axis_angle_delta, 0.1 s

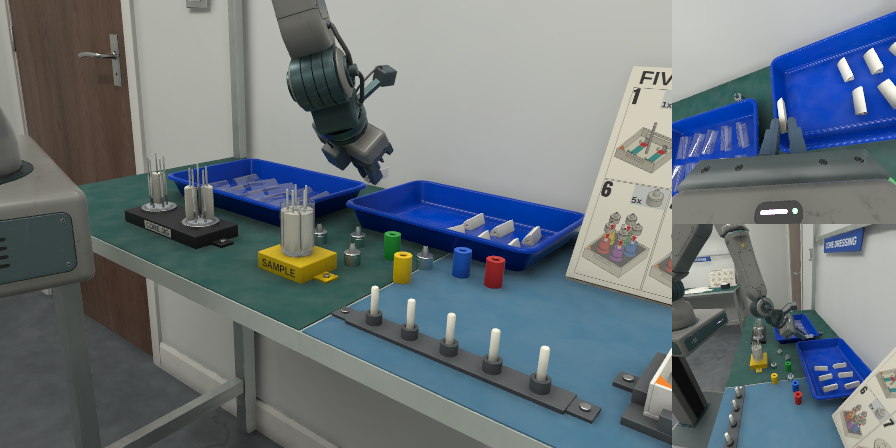R 620 39 91, 64 34 -69, 20 -94 -28, 11. Base. Camera 71 -678 304, 53 79 -31, 83 -56 2

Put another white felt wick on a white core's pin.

position: -4.7 3.0 3.7; rotation: 0.88 0.47 0.08 20.1; gripper: 1.0
base: 0.0 0.0 0.0
